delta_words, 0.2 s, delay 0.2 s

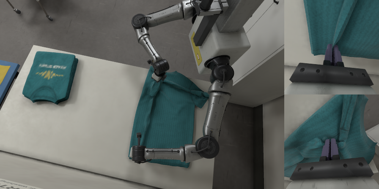R 146 1100 508, 0 100 0, 64 0 77, 3. L 18 1108 20, 0 100 0, 98 0 -18, 4. Base. Camera 1138, 3 94 34, 100 -3 0

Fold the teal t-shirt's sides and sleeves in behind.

R left 16 down 5 away 5 cw 1 close 2 L right 3 down 4 near 1 tipaway 0 close 4
